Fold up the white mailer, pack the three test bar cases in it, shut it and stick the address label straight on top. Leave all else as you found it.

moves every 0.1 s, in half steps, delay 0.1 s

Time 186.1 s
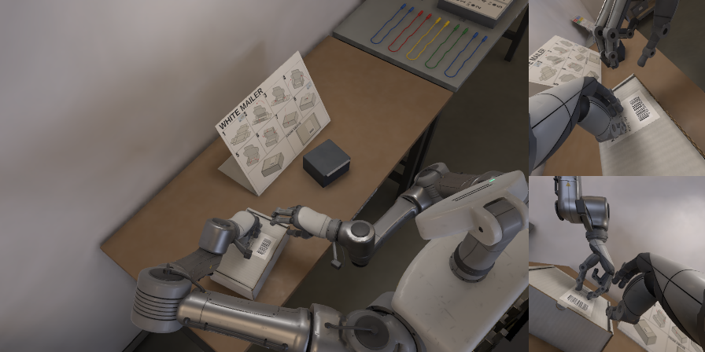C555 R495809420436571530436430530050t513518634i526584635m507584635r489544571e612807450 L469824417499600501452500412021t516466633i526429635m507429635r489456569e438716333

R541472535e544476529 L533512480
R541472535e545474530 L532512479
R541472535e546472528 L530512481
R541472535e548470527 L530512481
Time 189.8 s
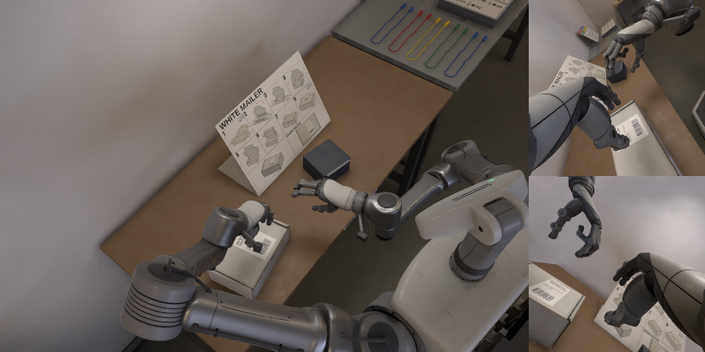C555 R512798433436571530436430530064t512511634i526591635m507591635r489544571e631797460 L478792406500600500451500413064t512490634i526409635m507409636r489456571e446686321

done
